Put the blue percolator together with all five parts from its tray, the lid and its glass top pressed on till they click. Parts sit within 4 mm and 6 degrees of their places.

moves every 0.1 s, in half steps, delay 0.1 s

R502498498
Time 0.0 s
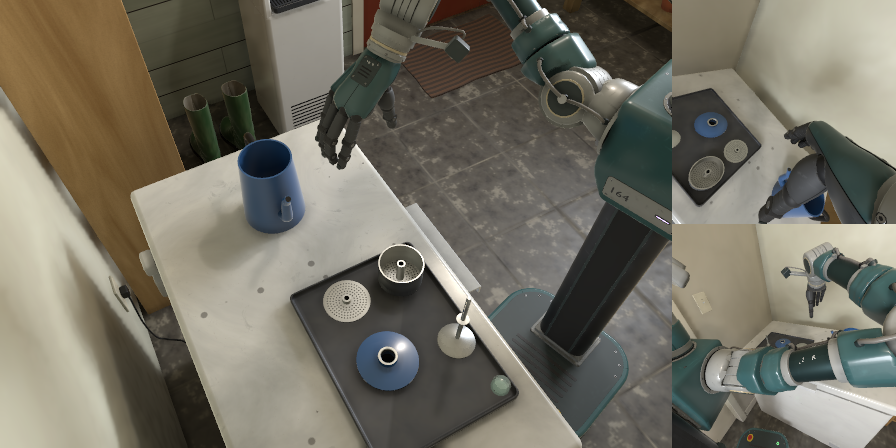C553 R506665412500600499426500432096t515488623i521606624m504606625r487607622l472604602e556633503

Rm500498500
Ri498500500m500481499r500489501l500498501
Ri496500500m500456485r500458494l502476507
Ri495500500m502445462r502437467l506446496
Rm502459456r503449447l507439468
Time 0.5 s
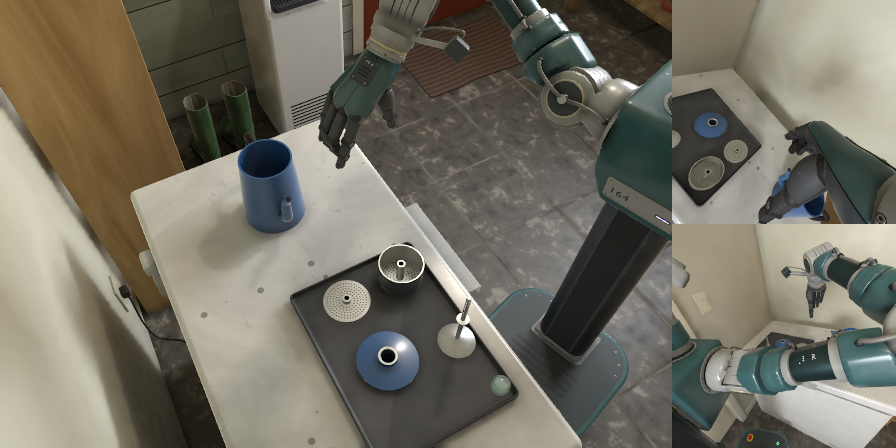C553 R506665412500600499426500432080t515488623i517606624m504561609r488563614l474577609e556633503

Ri498500500m502482469r502477457l505461455
Rl501489465
Rm500499494r500500496l500500486
Ri500499500m500500495r500501495l500501494
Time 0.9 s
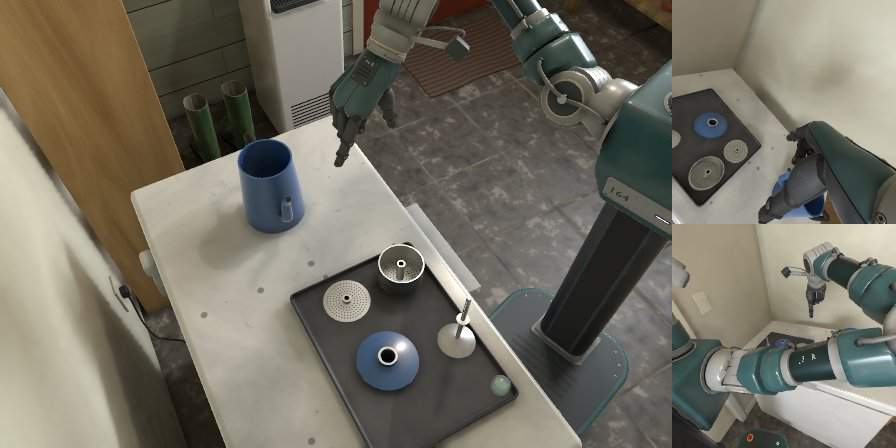C553 R506664412500600499426500432072t515488623i516605624m506543578r490540571l478538563e556633503

R504500499500502500500t500506501i500494501l501501496
R504500499500504500500t500511501i500489501
Rt500512501i500485501r500500499
Rt500513500i500486500
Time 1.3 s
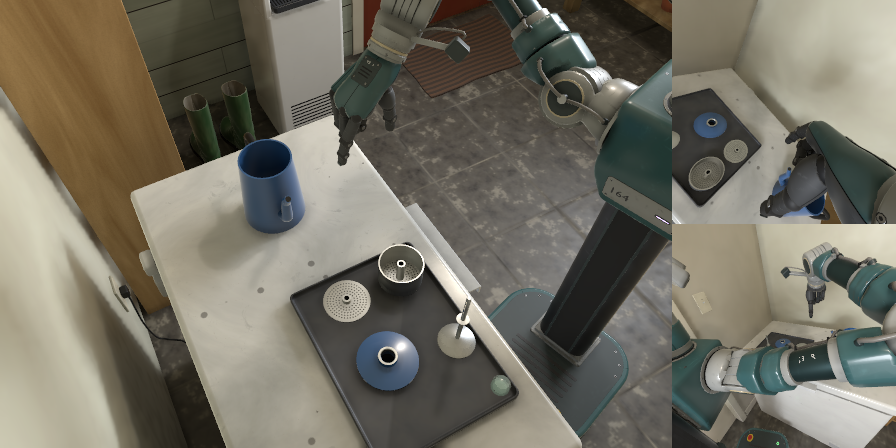C553 R506665412500600499425500434059t515496624i516596625m506543574r490541566l479539560e557632503

Rt500513500i500487500
Rt500513500i500487500
Rt500513500i500488500
Rt500511500i500495500
